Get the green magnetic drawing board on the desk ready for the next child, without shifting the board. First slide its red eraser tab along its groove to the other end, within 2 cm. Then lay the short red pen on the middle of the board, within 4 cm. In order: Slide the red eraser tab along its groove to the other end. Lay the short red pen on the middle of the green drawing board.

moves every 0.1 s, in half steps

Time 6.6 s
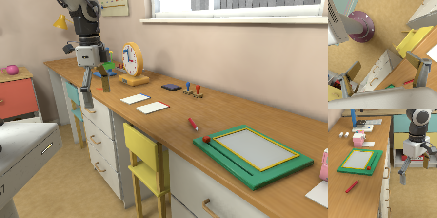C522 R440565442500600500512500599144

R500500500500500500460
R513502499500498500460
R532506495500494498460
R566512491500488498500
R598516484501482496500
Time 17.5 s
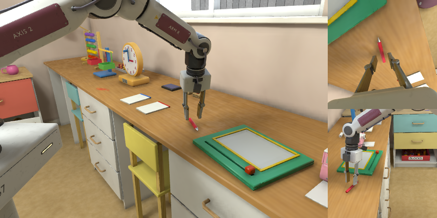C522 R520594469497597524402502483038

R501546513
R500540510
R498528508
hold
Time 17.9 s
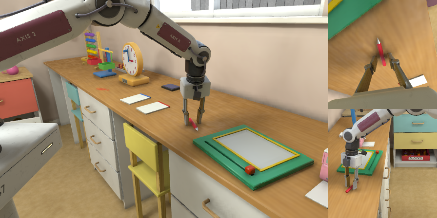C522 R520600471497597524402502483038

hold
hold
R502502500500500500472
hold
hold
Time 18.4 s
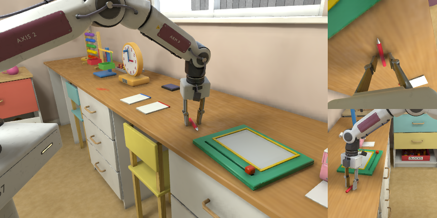C522 R520600471497597524402502483035

R500500500
hold
hold
R500498500
R500486498500500500496
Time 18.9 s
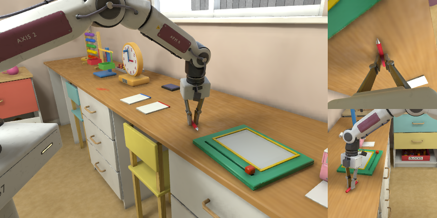C522 R520600471497597524402502483013

R499472494
R501454488
R502442484
R502442484
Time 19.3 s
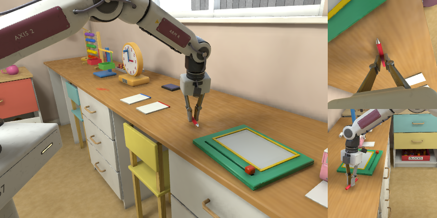C522 R521595470498597525402502483013

R501450486
R500468492
hold
hold
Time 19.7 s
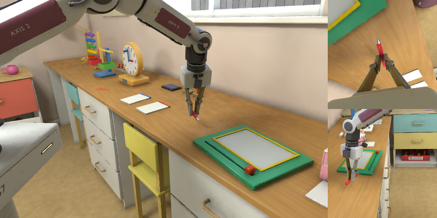C522 R521588468497597525402502483013

hold
hold
R511492486500506500500
R524484469500512500500
R543472440500522500500
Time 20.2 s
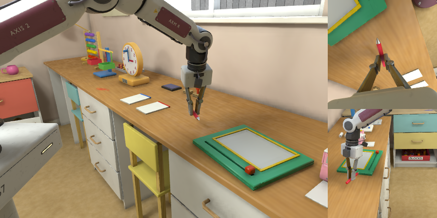C522 R522588466498597524401502485013

R558464419500530500500
R570464401500536500500
R576468392500540500500
R580478385498542500500
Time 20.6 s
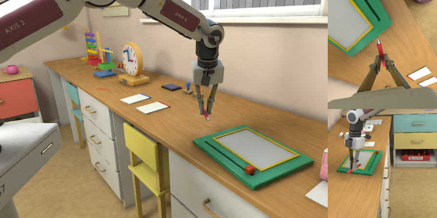C522 R531582453502597525400501502013

R583486382499542498500
R585494382499542498500
R583502382500542498500
R584510384500544498500
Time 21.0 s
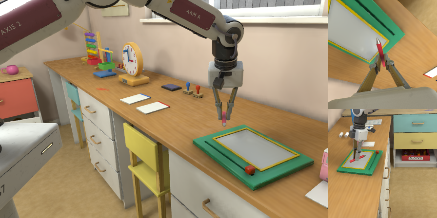C522 R544581435508597523403502525013

R582518388500544498500
R575536409498544500500
R563554433498542500500
R545566463498536500500
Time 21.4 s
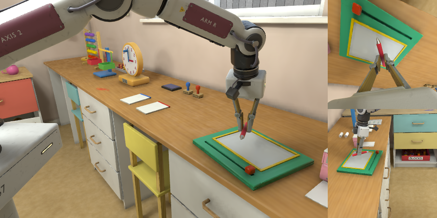C522 R556585420513597521412502547013

R530566484500528500500
R516556500
R509544504500508500500
R505526505
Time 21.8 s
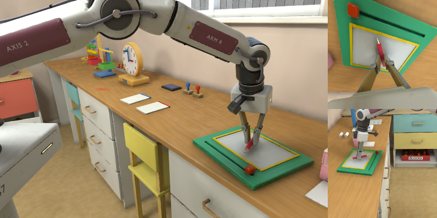C522 R560594418515597519418502557013

R503514503
hold
hold
hold
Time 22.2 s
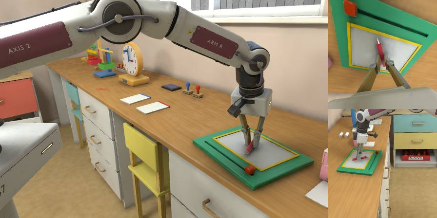C522 R561596418515597519418502557013

hold
R500500500500500500510
hold
hold
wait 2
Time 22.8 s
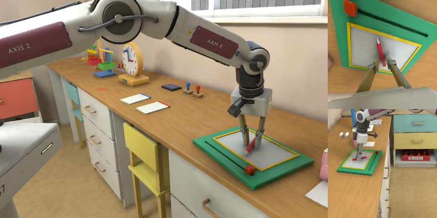C522 R561596418515597519418502557023

hold
R499490498
R495470495
R486444489500500500540
R477420482500500500540
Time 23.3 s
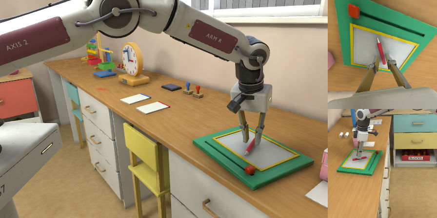C522 R560591417516597519418502557023

R461404474500500500540
R443400470500500500540
R433410468500500500531
R438428473
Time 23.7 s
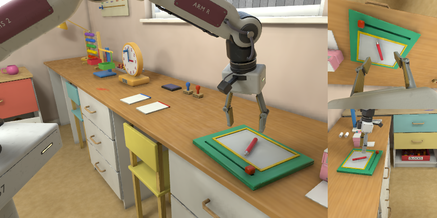C522 R552577413516597519418503557079

R454452479
R474474488
hold
hold
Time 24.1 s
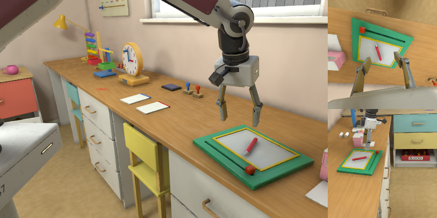C522 R547572411516597519418502557080

hold
hold
hold
hold
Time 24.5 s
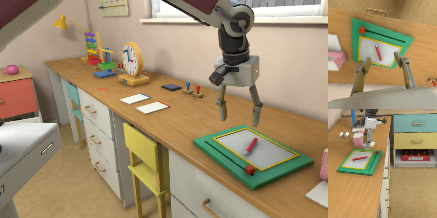C522 R547572411516597519418502557080

hold
hold
hold
hold
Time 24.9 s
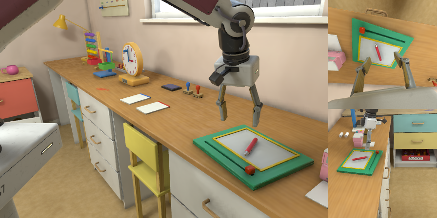C522 R547572411516597519418502557080

done
